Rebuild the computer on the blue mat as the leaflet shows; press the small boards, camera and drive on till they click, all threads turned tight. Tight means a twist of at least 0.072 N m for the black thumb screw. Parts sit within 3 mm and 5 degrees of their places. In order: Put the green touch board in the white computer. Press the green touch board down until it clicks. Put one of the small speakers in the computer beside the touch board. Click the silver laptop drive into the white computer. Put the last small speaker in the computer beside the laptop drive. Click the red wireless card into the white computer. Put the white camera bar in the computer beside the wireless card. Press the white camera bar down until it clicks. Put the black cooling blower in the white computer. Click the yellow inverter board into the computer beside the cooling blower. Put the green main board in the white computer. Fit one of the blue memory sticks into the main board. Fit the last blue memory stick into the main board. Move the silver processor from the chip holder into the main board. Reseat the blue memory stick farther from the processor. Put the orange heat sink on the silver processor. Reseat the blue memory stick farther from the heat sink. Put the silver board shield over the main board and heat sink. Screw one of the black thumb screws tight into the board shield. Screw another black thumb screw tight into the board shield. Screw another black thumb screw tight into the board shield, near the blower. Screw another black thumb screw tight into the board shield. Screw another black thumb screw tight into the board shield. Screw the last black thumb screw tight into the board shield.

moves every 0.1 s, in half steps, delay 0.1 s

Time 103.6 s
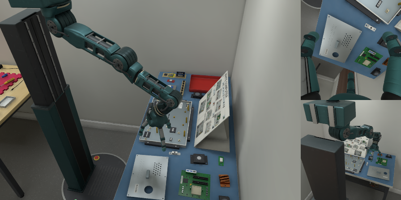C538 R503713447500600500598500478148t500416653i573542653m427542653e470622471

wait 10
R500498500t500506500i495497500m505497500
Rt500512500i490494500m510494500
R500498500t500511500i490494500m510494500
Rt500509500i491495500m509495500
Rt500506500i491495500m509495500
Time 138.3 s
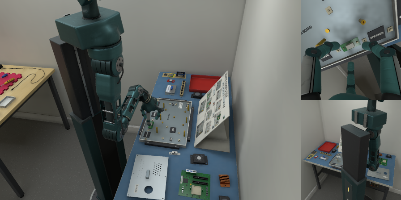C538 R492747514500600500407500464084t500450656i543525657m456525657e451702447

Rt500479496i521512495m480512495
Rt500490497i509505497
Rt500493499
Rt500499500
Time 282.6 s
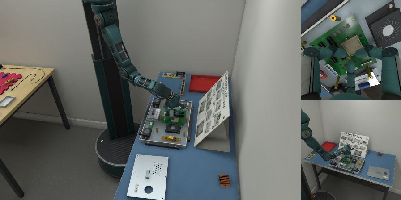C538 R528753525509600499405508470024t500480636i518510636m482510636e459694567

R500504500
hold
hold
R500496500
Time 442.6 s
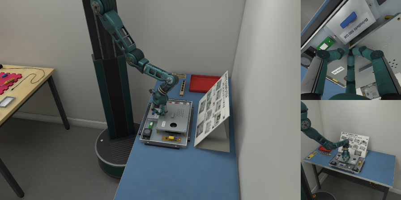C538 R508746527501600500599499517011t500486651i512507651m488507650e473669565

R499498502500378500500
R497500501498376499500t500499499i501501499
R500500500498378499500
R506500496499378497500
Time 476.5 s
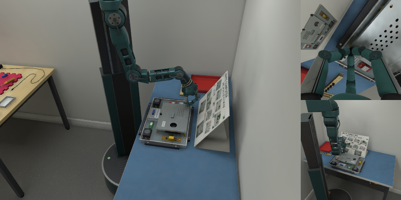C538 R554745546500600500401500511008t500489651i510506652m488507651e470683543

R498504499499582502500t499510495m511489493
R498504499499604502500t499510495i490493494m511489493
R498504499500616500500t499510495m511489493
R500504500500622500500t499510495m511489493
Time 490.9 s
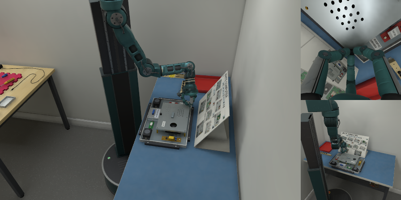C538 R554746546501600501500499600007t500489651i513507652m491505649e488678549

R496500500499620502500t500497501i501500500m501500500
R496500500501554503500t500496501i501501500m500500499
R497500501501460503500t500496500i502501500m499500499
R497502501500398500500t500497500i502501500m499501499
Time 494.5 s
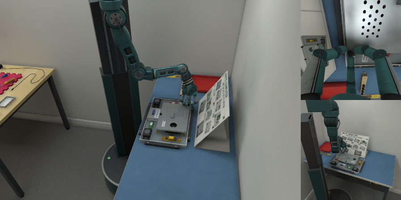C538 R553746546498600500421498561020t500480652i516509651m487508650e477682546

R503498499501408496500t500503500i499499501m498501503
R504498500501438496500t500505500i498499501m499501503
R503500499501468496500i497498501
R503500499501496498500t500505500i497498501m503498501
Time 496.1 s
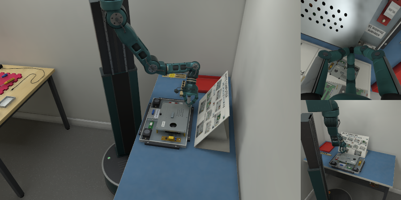C538 R555746546502600500542499591006t500488652i514508652m496503647e496674551

R490500498500544504500t500497501i501501500m495503502
R496502500t500497500i501501500m497502501
Rt500496500i502501500m497502500
Rt500496500i502501500
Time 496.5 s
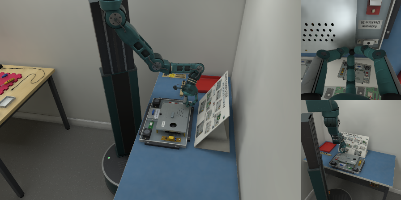C538 R554746546500600499567501574014t500485652i516509652m489506650e503670550

R500500500502498501500t500496500i501500500
R502500501503464499500
R502500501503418499500
R497500501500388500500m499501501
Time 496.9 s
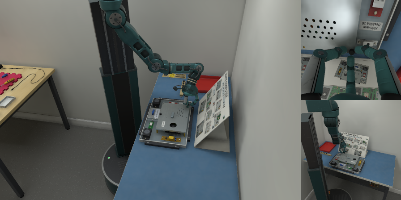C538 R554746546500600501554500584019t500481652i517510652m487507650e502671550

R497500501498378499500t500499501
R497500501499376497500
R498502499501378498500m499501501
R498502499501378498500
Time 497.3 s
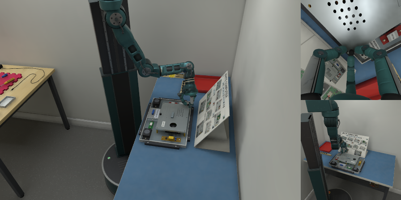C538 R554746546499600500472500596020t500480652i517510652m487508650e487678549

R500500500501378498500m498501501
R501500498501384498500
R501500498501394498500
R501500498501408498500t500504500i498499501m501499501
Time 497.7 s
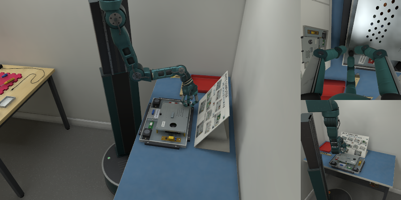C538 R553746546499600500410499544021t500480653i516509652m485509651e474682545

R502500501501438496500t500505500i497498501m502499501
R500500500501470498500t500505500
R500502500502498501500t500505500i496498500m504498500
R500502500502522501500t500503499i496498498m504498498
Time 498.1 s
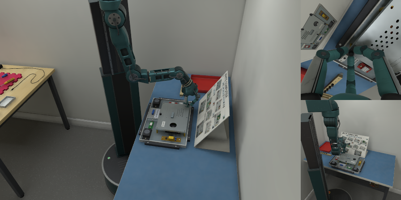C538 R554746546500600500400500508015t500485653i514508653m486508652e470683543

R500502500500556500500t500507496i491495495m509495495
R500502500500584500500t500509494i487493492m514492491
R502500501500602500500t500510495i488493493m514492492
R502498501500614500500t500510495i487493492m515492491
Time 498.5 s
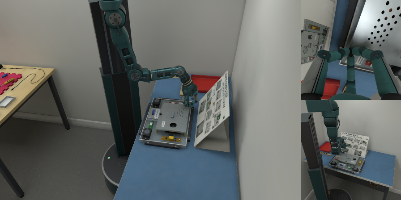C538 R553746546499600501413499549008t500488651i510506651m488507651e472683545

R503498499498622499500i488493493m514492492
R503498499497624501500
R501500498499624502500i486492492m511493494
R501500498499622502500t500508496i487492493
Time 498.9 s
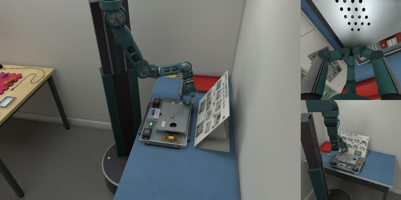C538 R554746546500600500479500598008t500489651i511507651m490506651e484679549

R501500498501622503500t500504498i494496497m505497497
R503500499501620503500t500499500i500500501m500500499
R503500499499554502500i501500500m499501500
R502500501500462500500t500498500i501501500m498501500
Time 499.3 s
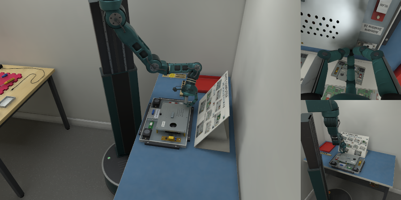C538 R553746546500600500557500582010t500488651i512507652m489506651e499672550

R502502501503398499500t500498500i501501499m498501500
R497502501502378501500t500497500i502501499m497502500
R496500499500376500500i502501499
R498500499500376500500
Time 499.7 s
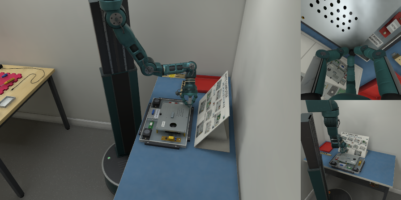C538 R554746546499600500494500600015t500485651i515509651m487508651e491676550

R500500500501376498500t500497501i501501501m498501501
R500502500501374498500t500497501i501501501m497502501
R500500500501382498500t500497501
R500500500501392498500i501501501m498501501
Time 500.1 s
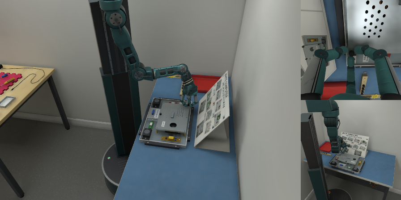C538 R554746546499600500420499560020t500482652i516509651m484509652e477682546

R500500500501408496500t500503500i499499501m502499501
R501500498501440496500t500505500i497498501m503498501
R500500500501470498500m504498500
R502500501503496499500t500504500i496498500m505497499
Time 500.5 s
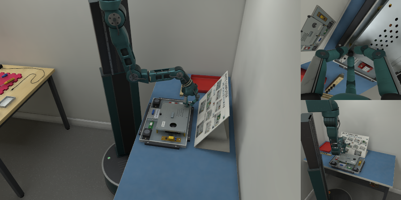C538 R553746546500600500400500510017t500484652i515508652m485509653e471683544

R502502501502522501500t500501499i498499499m503498498
R500502500500556500500t500505498i494496497m507496497
R500502500500584500500t500508496i489494494m513493493
R502500501500604500500t500510495i488493493m515492492
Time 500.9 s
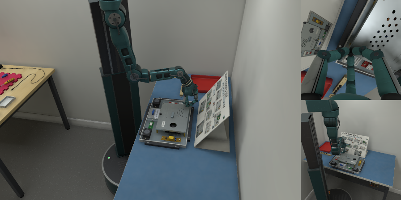C538 R553746546500600500406499533010t500487651i511506651m488507652e471683544

R502500501500614500500t500510495i487493492m515491491
R502498501498620499500
R503498499497624501500t500510495
R501500498499624502500m512493492
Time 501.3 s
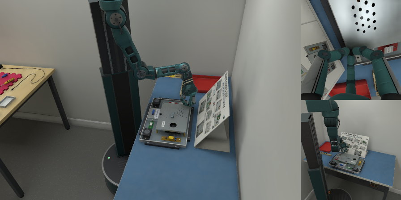C538 R554746546501600501458500591008t500489651i512507651m490506651e480681548

R501500498499624502500t500508495i487492492m511494493
R501500498501624503500t500504498i494496497m505497497
R501500498501620503500t500499500i500500501m500500501
R500498500499554502500i501501500m499501500
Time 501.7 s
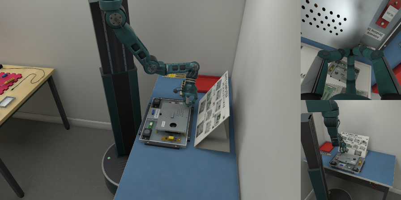C538 R554746546500600500542500591008t500488651i512507651m490506651e496674550

R502500501500462500500t500498500i501501500m499501500
R502502501502398501500t500498500i501501499m498501499
R497500501502378501500t500496500i503502500m496502500
R496500499500376500500t500497500
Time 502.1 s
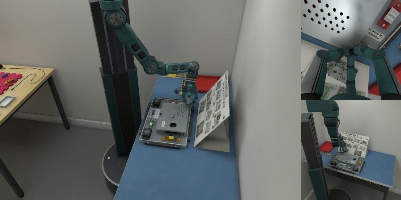C538 R554746546500600500516500599013t500486651i515509652m488507651e495674550

R498502499501376498500t500497500i502501500m497502500
R500502500501376498500t500498500m497502500
R499500502501376498500t500497501m497501501
R500500500501384498500t500498501i501500501
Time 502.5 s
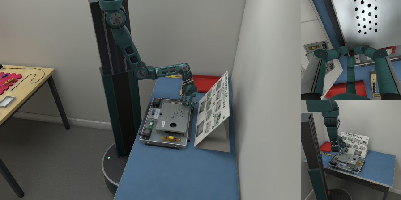C538 R554746546499600500435499576020t500482651i517510651m484509651e480681547

R500500500501392498500
R500500500501408498500t500503501i498499501m502499501
R500500500501438496500t500505500i497498500m504498500
R503500499503468499500t500505500i496498500
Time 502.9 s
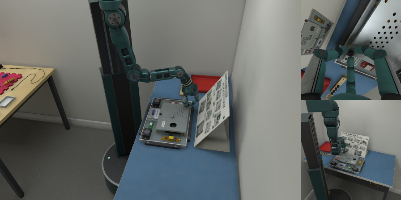C538 R553746546499600499401499515020t500482653i516509652m484509653e471683544

R503500499503488499500t500505500i496498501m505497500
Rt500503500i497498500m501500500
Rt500502498i498499498m504497497
Rt500499500i501500500m502499499
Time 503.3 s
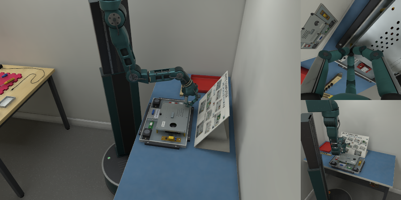C538 R554746546500600500400500506011t500488652i512507652m486508653e470683543

R500502500500502500500t500500501i501500500
R498500499500510500500t500504499i495497498m506496497
R497500501500526500500t500509495i488493494m512493493
R500500500499556502500t500512493i485491491m516491490
R500500500499582502500t500508496i490494495m512493494
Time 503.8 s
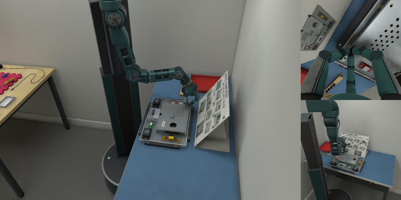C538 R553746546500600500401500514009t500488652i510506651m487507652e470683544

R499500502500602500500
R499500502500614500500t500509495i489493493m513492492
R502500501500622500500t500511494i487492492m515491491
R502500501499624502500m514492491
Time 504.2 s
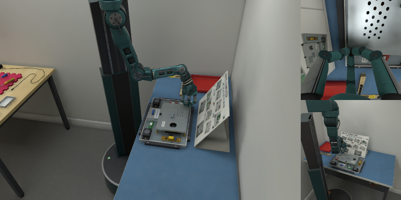C538 R553746546500600501431499573008t500489652i510506651m488507652e477682546

R498500499499624502500i485491491m511493493
R500500500499622502500t500509495i486492492m511494494
R500500500499622502500t500504498i494496497m505497498
R502500501499620502500t500499500i500500501m501500500
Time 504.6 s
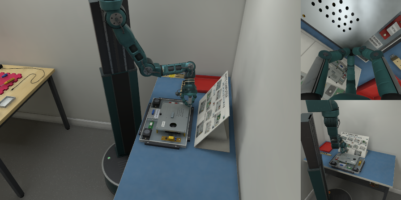C538 R553746546500600501511499599007t500489651i511507651m490506651e491676550

R502500501500554500500t500499500i501501500m499500500
R502500501502462501500t500498500i501501500m499501500
R502502501502398501500i502501499m498501499
R500502500500378500500t500497500i503502500m496502500
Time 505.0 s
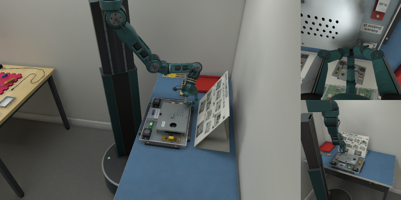C538 R554746546500600500546500589011t500487652i513508652m489507652e498673550

R498500499501376498500t500494500i504503500m495503500
R498500499501376498500t500492501m496502501
R500500500501376498500m497502501
R500502500501376498500t500498501
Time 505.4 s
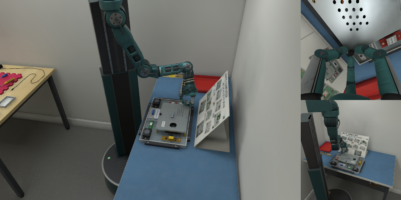C538 R553746546499600501463499593021t500481652i517510652m484509651e483680548

R500500500501382498500i500500501
R500500500501394496500t500501500
R501500498501410496500t500504500i498499501m503498501
R503500499501438496500t500506500i496498501
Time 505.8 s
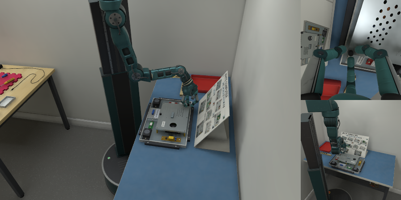C538 R553746546498600500407499536024t500479653i517510652m483510652e472683545

R503500499501470498500i496498500m504498500
R502502501503496499500t500505500i496497500m505497500
R499502502502522501500t500503499i497498498m505497498
R499502502500556500500t500506497i492496496m509495495
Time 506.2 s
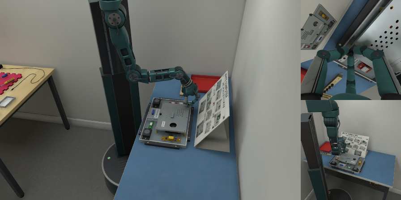C538 R554746546500600500400500509014t500485653i513508652m486508653e470683543

R500502500500584500500t500508495i489494494m513493492
R502500501500602500500t500509495i489494494m513493492
R502498501500614500500t500510494i488493492m515492491
R503498499498622499500
